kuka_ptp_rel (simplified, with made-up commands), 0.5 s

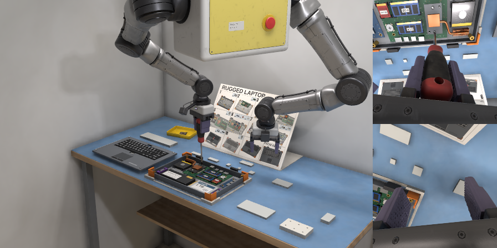R joints -33 29 -20 114 2 -69 71, 171 -283 119, 14 -11 -98, -62 -79 0, 82. L joints 67 -8 -128 82 68 -55 -161, 336 -99 184, 0 0 -100, 100 7 0, 31. Torso joints 654. Base. Camera -1137 776 829, 82 -45 -34, -48 -88 -1

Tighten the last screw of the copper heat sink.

R: PTP_REL {A1 -0.01, A2 0.00, A3 0.00, A4 -0.10, A5 -0.01, A6 0.09, A7 0.00}
L: PTP_REL {A1 -4.52, A2 3.68, A3 7.79, A4 1.76, A5 -5.71, A6 -7.37, A7 50.45}
L: GRIP(22.2)
